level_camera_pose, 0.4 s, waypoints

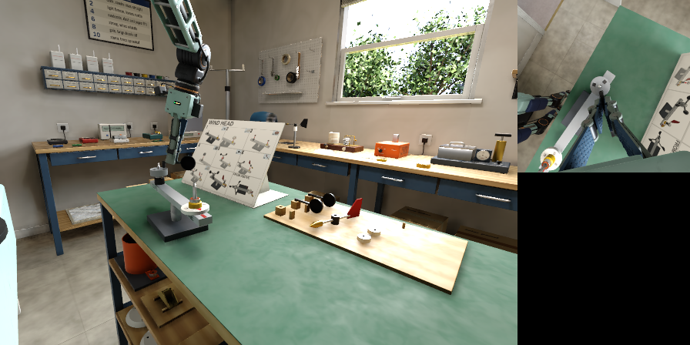R -245 126 704, -26 97 1, 4 0 100, 7. Base. Camera 294, 1 23 97, 100 -2 0
R439531426474597501504500600007 B500500500

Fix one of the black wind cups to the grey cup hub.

R438533426474597502504499600000
